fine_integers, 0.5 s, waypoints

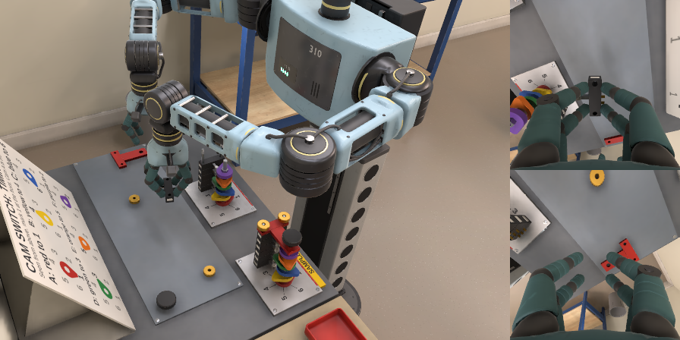R 400 -214 104, 0 1 -100, 74 -67 -1, 31, tips 19 -24 131, 19 24 131, -19 24 131, -19 -24 131. L 451 -27 111, 1 -1 -100, 90 -43 1, 13, tips 18 15 131, 19 -15 131, -19 -15 131, -19 15 131. Camera 853 699 887, -50 -56 -65, -79 60 9
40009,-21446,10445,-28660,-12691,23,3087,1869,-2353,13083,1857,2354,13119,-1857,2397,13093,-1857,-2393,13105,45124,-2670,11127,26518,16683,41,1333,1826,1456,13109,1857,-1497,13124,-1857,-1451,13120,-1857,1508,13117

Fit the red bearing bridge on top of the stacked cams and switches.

42335,-27469,5210,-23428,-20897,-72,3097,1869,-2359,13080,1857,2294,13123,-1857,2337,13086,-1857,-2370,13102,34432,-5624,17940,31059,4627,-68,0,1824,796,12910,1857,-402,12726,-1857,-353,12700,-1857,592,12778
